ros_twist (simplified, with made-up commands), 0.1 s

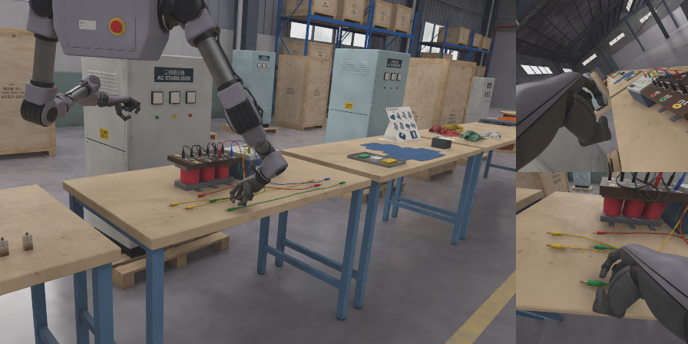R 228 -360 25, -37 32 -87, 78 61 -11, 10, tips 16 29 108, 22 64 110, 5 44 75, -11 40 66, -27 38 59. L 512 172 285, 43 -43 -80, -61 51 -60, 10, tips 15 -29 108, 22 -64 109, 5 -44 75, -11 -40 66, -27 -37 59. Base. Camera -1229 -610 552, 96 12 -26, 14 -99 7

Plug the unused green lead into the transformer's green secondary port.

right_twist: {linear: {x: 0.016, y: 0.055, z: -0.058}, angular: {x: 0.00, y: 0.00, z: 0.00}}
right_gripper: {position: 0.010}
right_thumb: {thumb_x: 0.000, thumb_y: 0.000, thumb_z: 0.000}
right_index: {index_x: 0.000, index_y: 0.000, index_z: 0.000}
right_middle: {middle_x: 0.000, middle_y: 0.000, middle_z: 0.000}
right_ring: {ring_x: 0.000, ring_y: 0.000, ring_z: 0.000}
right_little: {little_x: 0.000, little_y: 0.000, little_z: 0.000}
left_twist: {linear: {x: 0.000, y: 0.000, z: 0.000}, angular: {x: 0.00, y: 0.00, z: 0.00}}
left_gripper: {position: 0.010}
left_thumb: {thumb_x: 0.000, thumb_y: 0.000, thumb_z: 0.000}
left_index: {index_x: 0.000, index_y: 0.000, index_z: 0.000}
left_middle: {middle_x: 0.000, middle_y: 0.000, middle_z: 0.000}
left_ring: {ring_x: 0.000, ring_y: 0.000, ring_z: 0.000}
left_little: {little_x: 0.000, little_y: 0.000, little_z: 0.000}
cmd_vel: {linear: {x: 0.000, y: 0.000}, angular: {z: 0.00}}
